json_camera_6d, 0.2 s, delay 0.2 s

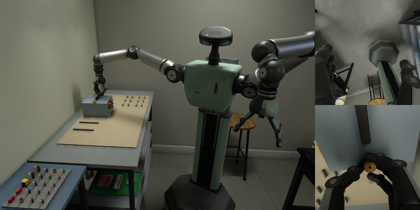R -462 -96 1685, -2 92 38, -100 -5 8, 18, tips 0 -14 145, 23 5 144, 0 22 149, -23 5 144. L 371 108 767, -2 92 39, -83 -23 50, 126, tips 0 76 145, 23 -74 147, 0 -74 147, -23 -74 147. Base. Camera 718, 2 -92 -39
{"right": {"position": [-0.462, -0.096, 1.685], "rotation": [-0.096, 0.380, -0.920, -0.995, -0.055, 0.081], "gripper": 0.018, "thumb": [0.000, -0.014, 0.145], "index": [0.023, 0.005, 0.144], "middle": [0.000, 0.022, 0.149], "ring": [-0.023, 0.005, 0.144]}, "left": {"position": [0.371, 0.108, 0.767], "rotation": [-0.552, 0.315, -0.773, -0.834, -0.226, 0.503], "gripper": 0.126, "thumb": [0.000, 0.076, 0.145], "index": [0.023, -0.074, 0.147], "middle": [0.000, -0.074, 0.147], "ring": [-0.023, -0.074, 0.147]}, "base": [0.000, 0.000, 0.000]}

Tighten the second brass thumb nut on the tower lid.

{"right": {"position": [-0.462, -0.095, 1.684], "rotation": [-0.287, 0.362, -0.887, -0.958, -0.128, 0.258], "gripper": 0.003, "thumb": [0.000, -0.006, 0.142], "index": [0.023, 0.006, 0.145], "middle": [0.000, 0.003, 0.142], "ring": [-0.023, 0.006, 0.145]}, "left": {"position": [0.371, 0.107, 0.768], "rotation": [-0.552, 0.314, -0.773, -0.834, -0.227, 0.503], "gripper": 0.126, "thumb": [0.000, 0.076, 0.145], "index": [0.023, -0.074, 0.147], "middle": [0.000, -0.074, 0.147], "ring": [-0.023, -0.074, 0.147]}, "base": [0.000, 0.000, 0.000]}
